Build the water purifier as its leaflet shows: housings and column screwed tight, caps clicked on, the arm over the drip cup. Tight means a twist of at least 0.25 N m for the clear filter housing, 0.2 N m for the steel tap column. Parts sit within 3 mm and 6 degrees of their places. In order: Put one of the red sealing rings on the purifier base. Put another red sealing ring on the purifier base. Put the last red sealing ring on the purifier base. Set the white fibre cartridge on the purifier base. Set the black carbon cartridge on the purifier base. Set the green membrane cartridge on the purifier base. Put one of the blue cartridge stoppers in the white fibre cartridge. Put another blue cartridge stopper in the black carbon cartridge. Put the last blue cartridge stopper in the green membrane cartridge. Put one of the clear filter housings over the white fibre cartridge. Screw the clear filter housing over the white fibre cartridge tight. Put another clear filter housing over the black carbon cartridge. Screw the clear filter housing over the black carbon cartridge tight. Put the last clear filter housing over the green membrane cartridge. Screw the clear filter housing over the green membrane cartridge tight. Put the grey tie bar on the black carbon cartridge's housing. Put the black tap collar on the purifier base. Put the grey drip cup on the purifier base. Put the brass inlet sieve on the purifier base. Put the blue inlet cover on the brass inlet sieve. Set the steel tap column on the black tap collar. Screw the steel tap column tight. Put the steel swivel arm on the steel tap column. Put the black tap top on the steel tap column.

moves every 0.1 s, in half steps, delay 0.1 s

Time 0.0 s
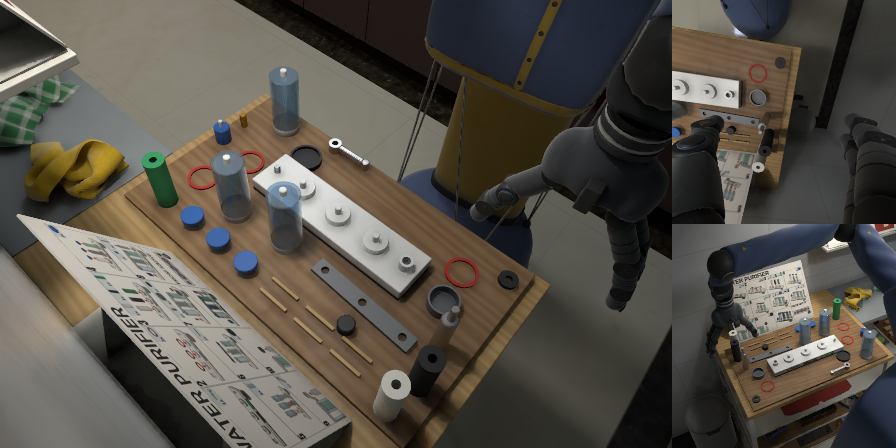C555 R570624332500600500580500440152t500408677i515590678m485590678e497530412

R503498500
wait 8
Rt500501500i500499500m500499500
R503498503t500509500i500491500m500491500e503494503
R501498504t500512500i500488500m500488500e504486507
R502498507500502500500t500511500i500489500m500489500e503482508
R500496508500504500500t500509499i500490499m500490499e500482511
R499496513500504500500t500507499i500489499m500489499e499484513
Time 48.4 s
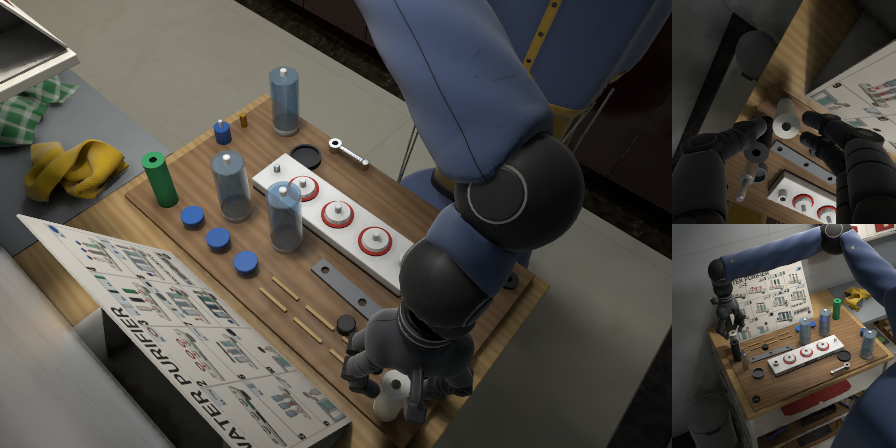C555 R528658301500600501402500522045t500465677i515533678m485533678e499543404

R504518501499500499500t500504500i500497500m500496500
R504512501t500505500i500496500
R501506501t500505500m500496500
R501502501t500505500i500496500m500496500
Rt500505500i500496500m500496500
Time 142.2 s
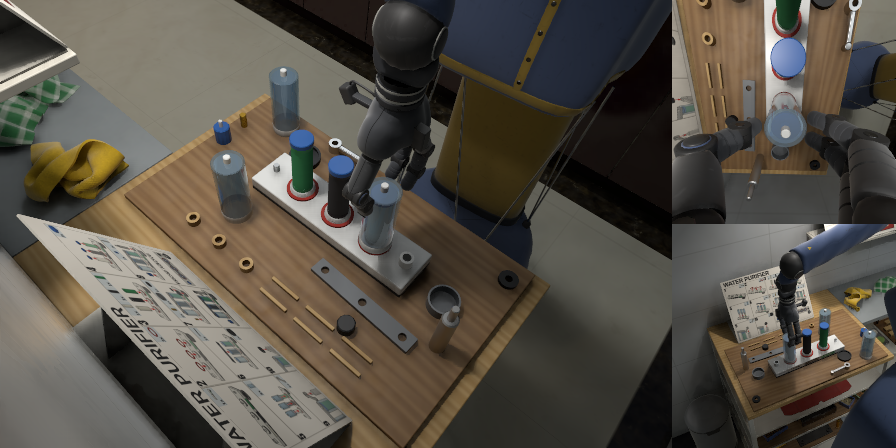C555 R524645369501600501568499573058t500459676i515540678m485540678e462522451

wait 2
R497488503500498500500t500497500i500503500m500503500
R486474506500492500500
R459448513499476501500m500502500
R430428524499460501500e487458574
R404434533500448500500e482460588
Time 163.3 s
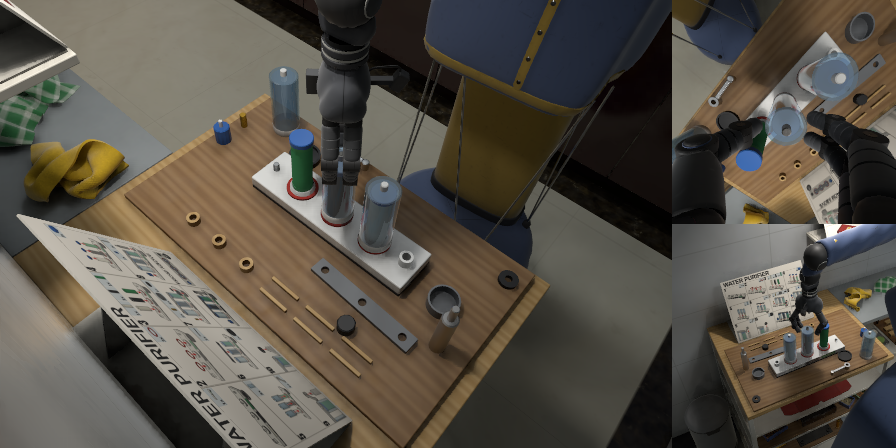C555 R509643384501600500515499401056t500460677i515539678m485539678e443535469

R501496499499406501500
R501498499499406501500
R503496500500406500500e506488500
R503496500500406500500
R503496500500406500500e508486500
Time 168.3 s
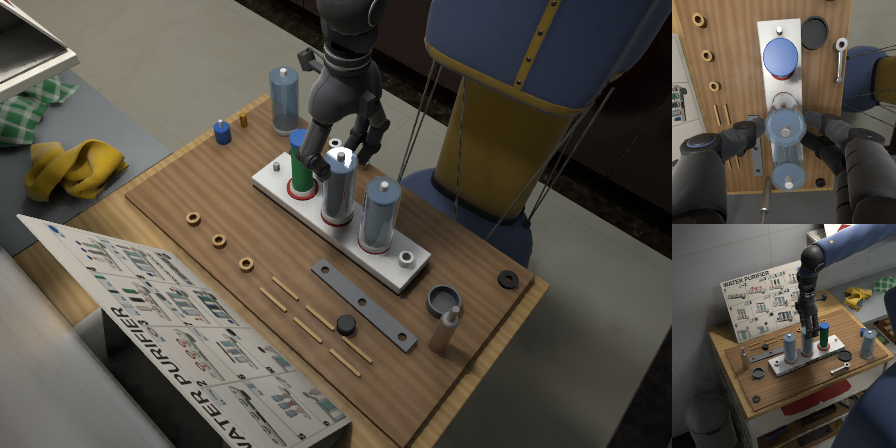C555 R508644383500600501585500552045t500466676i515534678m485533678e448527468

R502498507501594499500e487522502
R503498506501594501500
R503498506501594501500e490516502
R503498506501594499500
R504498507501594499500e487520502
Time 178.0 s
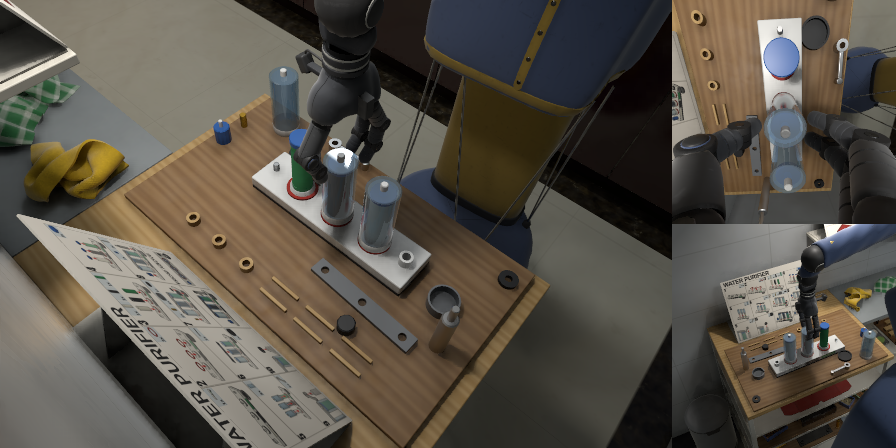C555 R508644384501600501573499568059t500458676i515540678m485540678e448526469

R485444544499466501500i500502500
R473426574499444501500
R464434595500426500500e482468616
R457456605501418501500e478482623
R455478607501416501500e474500622
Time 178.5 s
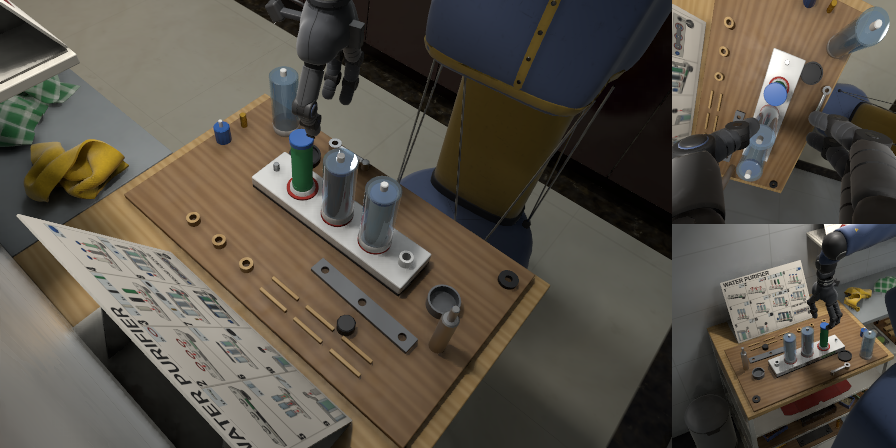C555 R500629404500600500527501596063t500456676i515542678m485542678e445519495

R455492607503416500500e474514619
R457506605503416500500e474526616
R456518605501416501500e472538615
R458536604501418501500e469552609
R459560600501422501500e468568600
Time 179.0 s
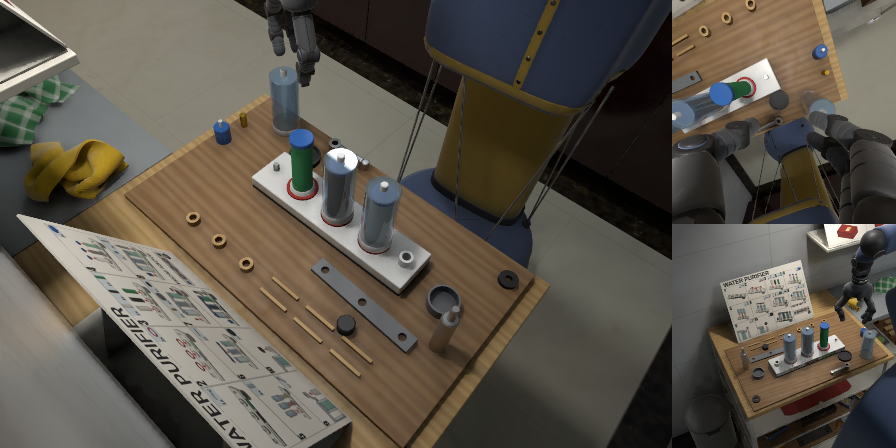C555 R487633432500600499451501587063t500456676i515542678m485542678e437526527

R467564580501438501500e474566578
R482544547503462500500
R496520521501482501500
R502506507501494501500
hold
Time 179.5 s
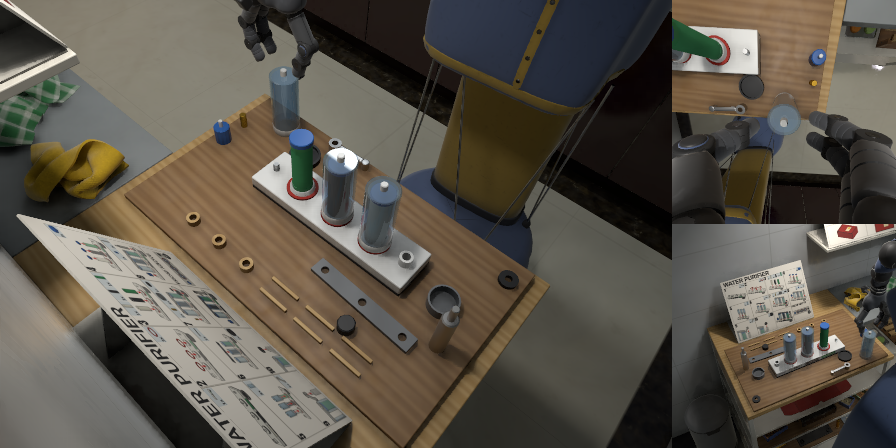C555 R482644444500600500425500566063t500456676i515542678m485542678e433536539

hold
hold
hold
R504508501
R507518501501502501500
R509524503
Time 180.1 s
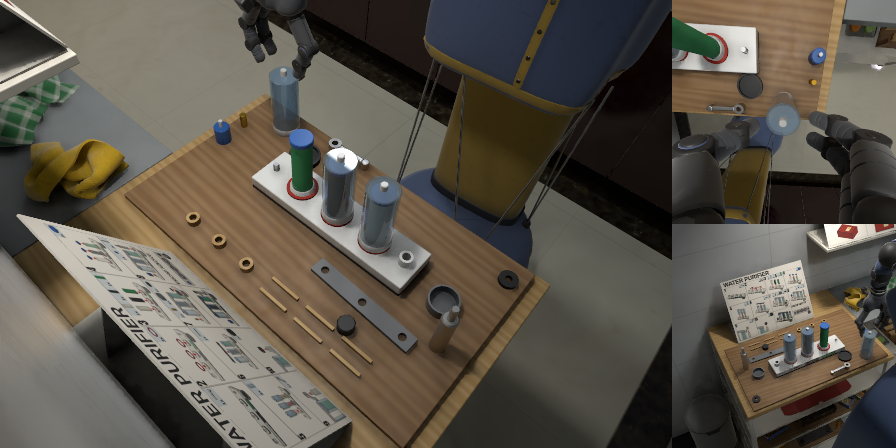C555 R482646445500600500426500567063t500456676i515542678m485542678e433537537

R507526504
R506524503
R503520500t500504500i500496500m500496500
R503514500t500505500i500495500m500495500
R503506500i500495500
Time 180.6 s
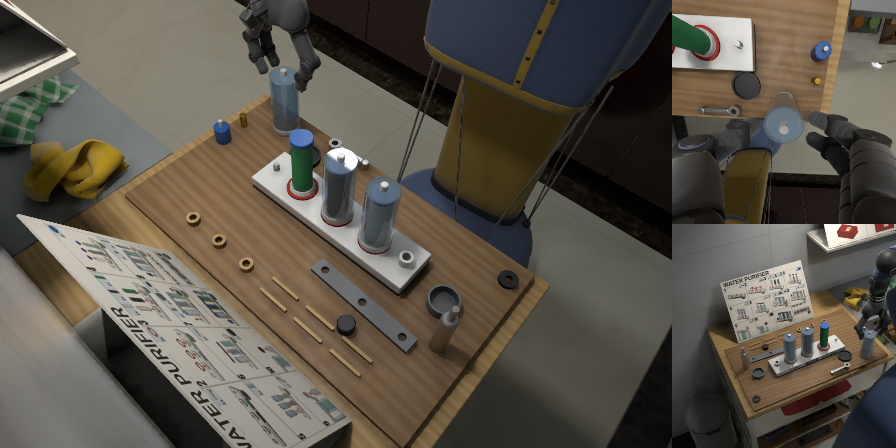C555 R483653445500600501426499567058t500459676i515540678m485540678e431540535

R503500500t500505500i500495500m500495500
Rt500505500i500495500m500495500
Ri500495500m500495500
Rt500499500i500499500m500495500
Rt500501500m500499500
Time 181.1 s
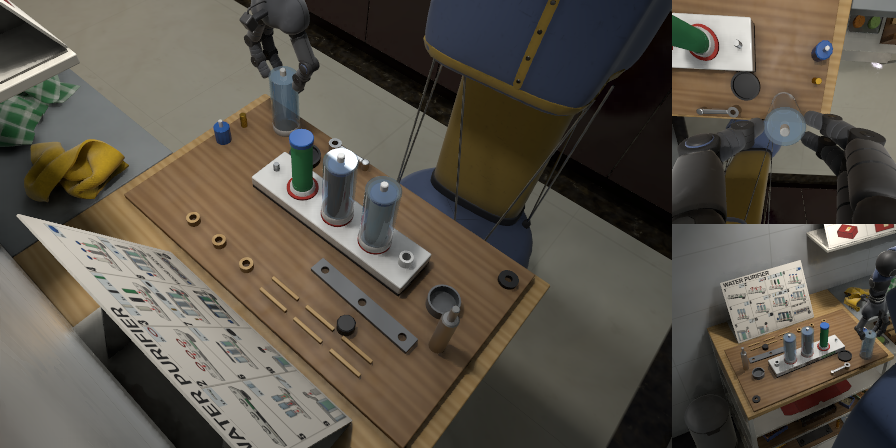C555 R483653445500600501426499567050t500462677i515535678m485533678e431540535

Rt500510498i500493498m500494499
Rt500521495i500486496m500488497
Rt500526492i500480495m500482495
hold
R503490500t500525492i500479494m500480494
R503478500t500524492e504492513
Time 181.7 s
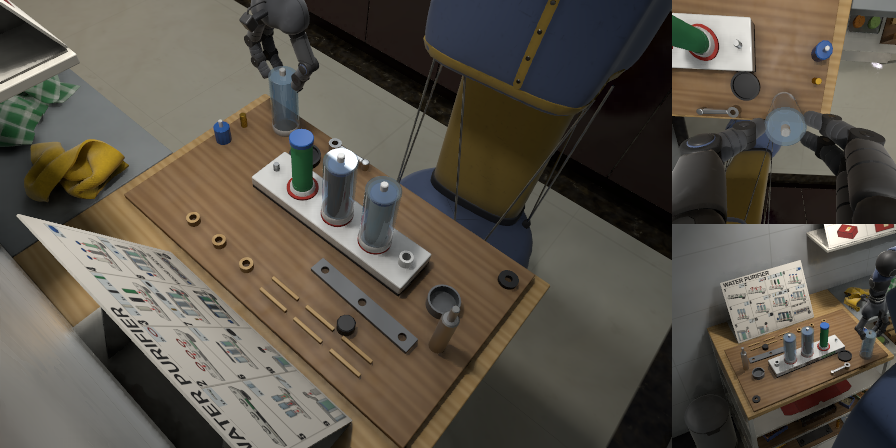C555 R483653445500600501426499567045t500465676i515534678m485533678e431540535

R506450491500494500500e513476513
R508422477500484500500e518462504
R513400449500464500500e525444480
R519390423500442500500e533430451
R524386403500428500500e541422431
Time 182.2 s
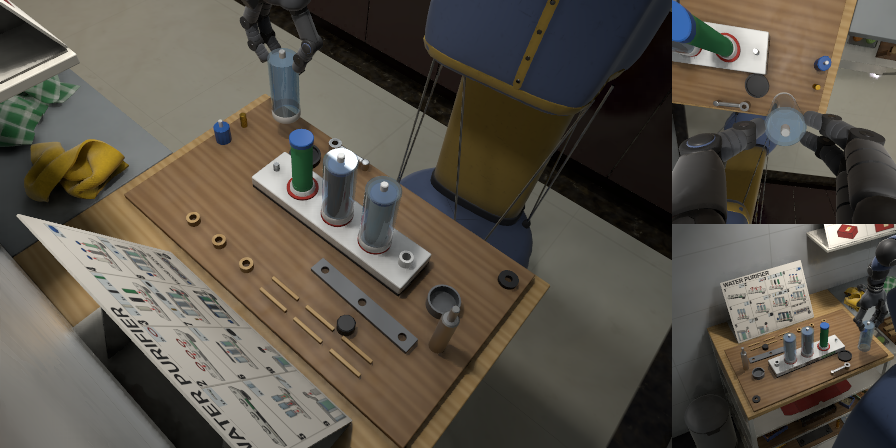C555 R484635437500600500414500551045t500465676i515534678m485533678e438526530

R527386392500420500500e545422421
R526392389500416500500e550426417
R525406391500416500500e555430420
R524444403500424500500e561432428
R521482418500436500500e548452436
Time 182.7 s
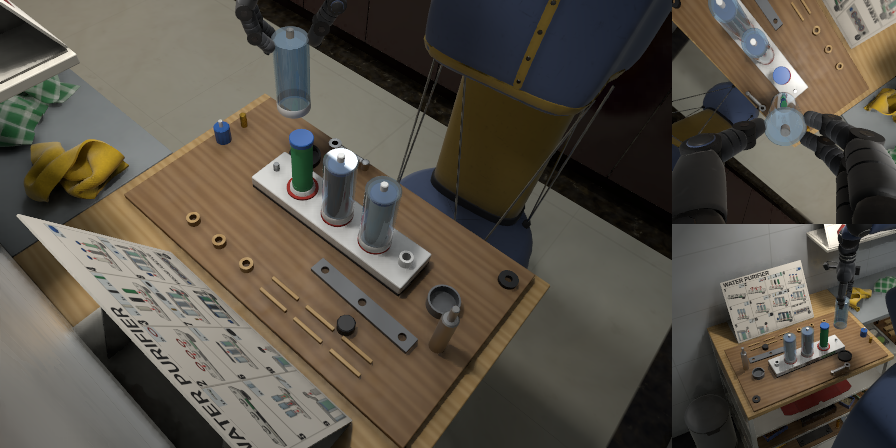C555 R490607408500600501402500478045t500465676i515534678m485533678e454504507

R513502446497458500500e523482456
R507512473497478500500
R503514494
R503510500
R504506501
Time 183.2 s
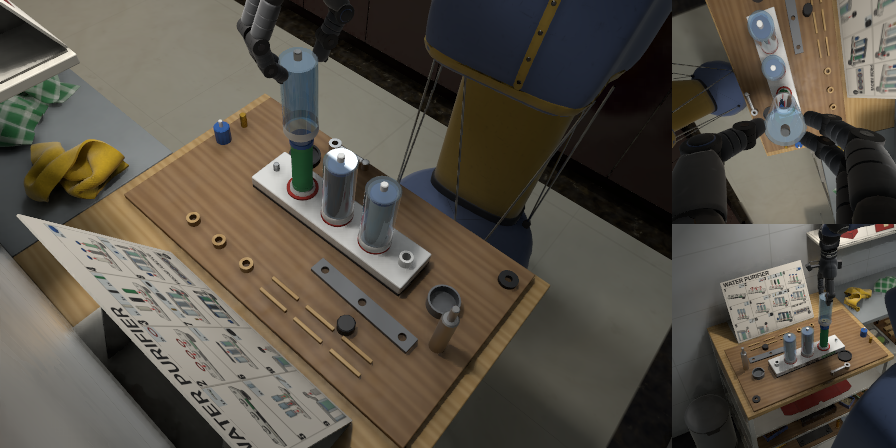C555 R492609398500600501412500452045t500465676i515534678m485533678e457502500

hold
R503500500
hold
hold
R504498501
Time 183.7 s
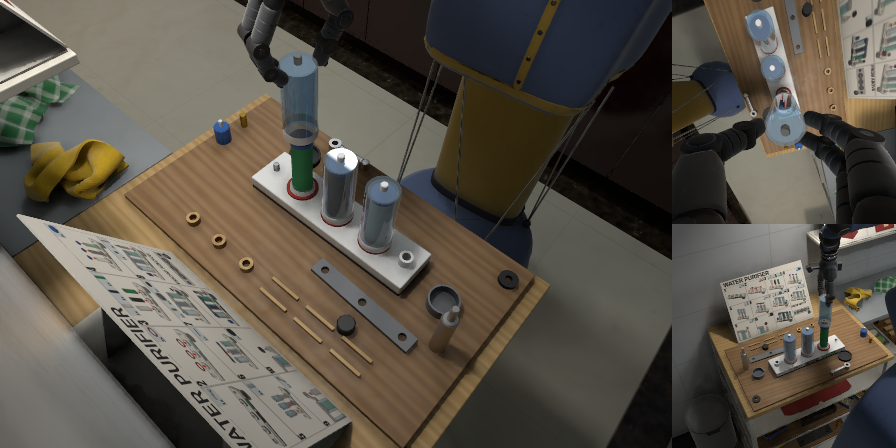C555 R492610398500600500412500452045t500465676i515534678m485533678e456503500

hold
hold
R504502504499500501500
R504508507
R504514507
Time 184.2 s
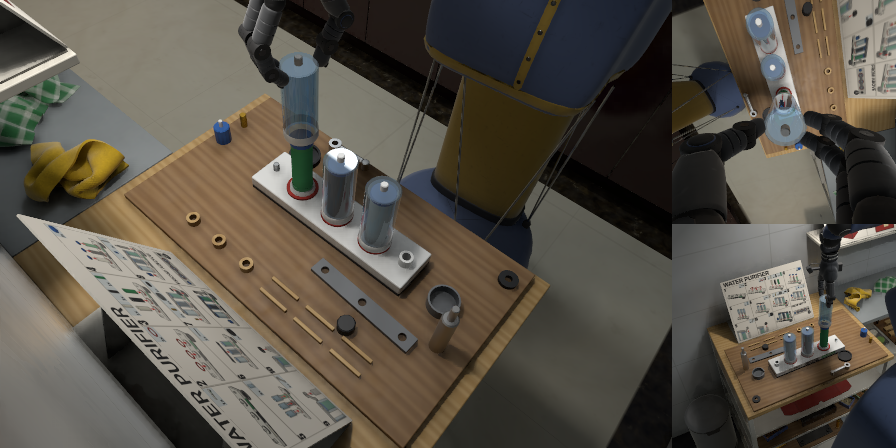C555 R493612399499600500412499452045t500465676i515534678m485533678e456503500

R503518503
R503524500
R504532501
R504542501
R503552500e480526489
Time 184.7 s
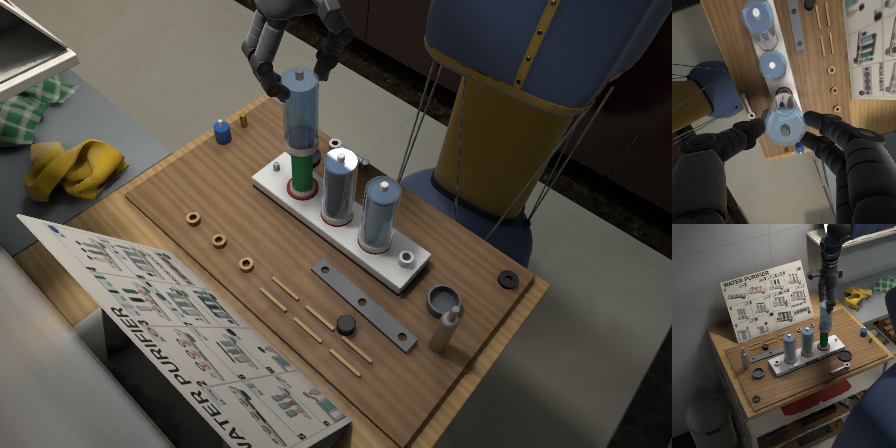C555 R493620399499600500412499452045t500465676i515534678m485533678e452507498

R503560500e480528486
R504562501e477532483
R504558501e477532483
R503552500497500500500e480530486
R503540503
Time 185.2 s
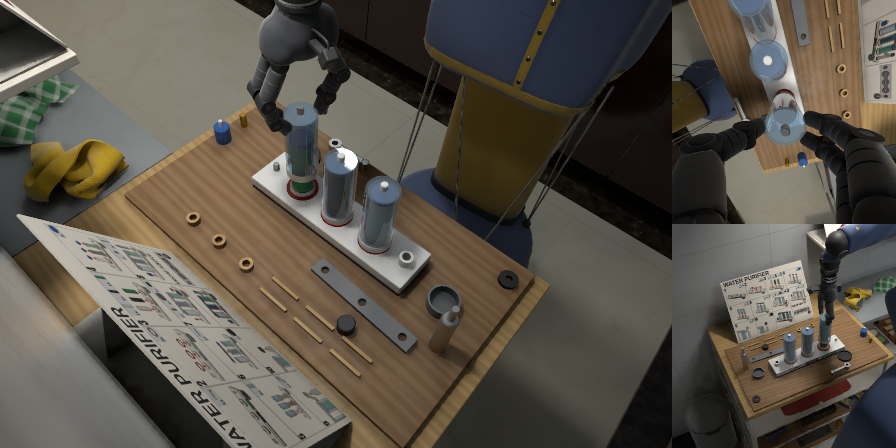C555 R493637399499600500412499452045t500465676i515534678m485533678e448514492

R503528503
R503516500
R503510500
R503506500
R503504500
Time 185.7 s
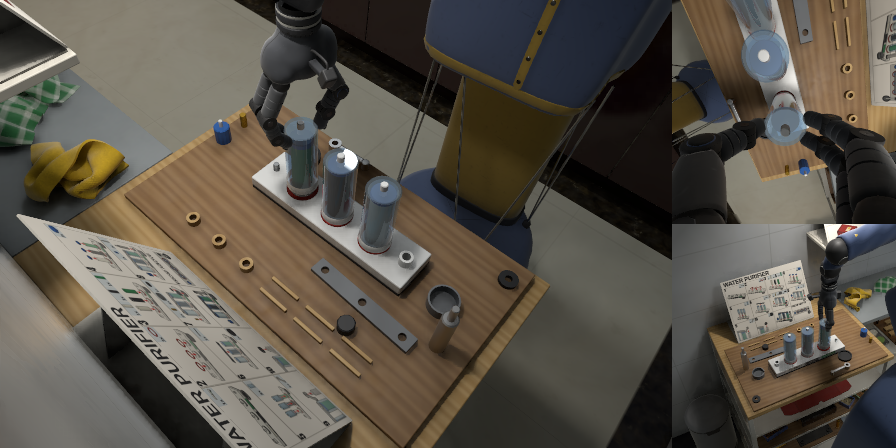C555 R493643399499600499412499452045t500465676i515534678m485533678e446517491

hold
hold
R503498503500538500500
R504498501500578500500e493512496
R504498501500594500500
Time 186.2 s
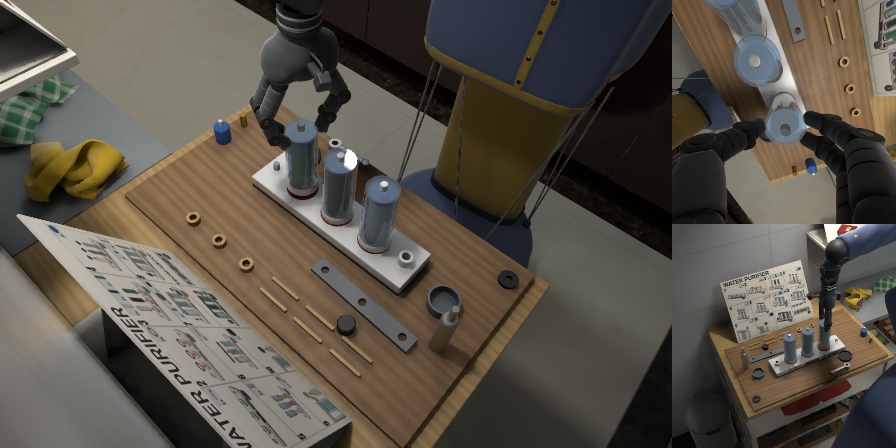C555 R493643399499600499402499478045t500465676i515534678m485533678e446519490

R504498501500598500500e493514496
R503498500501598499500
R503498500501598499500e491516494
R501498501500598500500
R501498501500598500500
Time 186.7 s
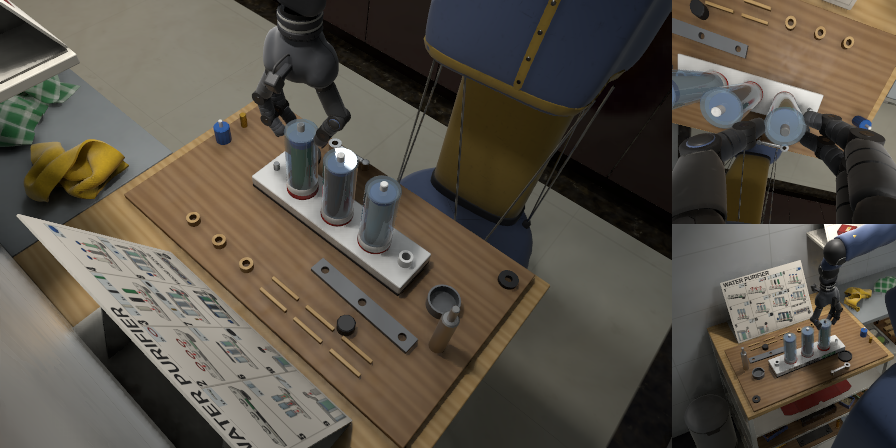C555 R493643398499600500423499564045t500465676i515534678m485532677e444522489

R501498501500598500500e491516497
R501498501501598501500
R501498501501598501500i500481495m500482495e493514496
R501498501500596500500
R500498503500596500500e490518502
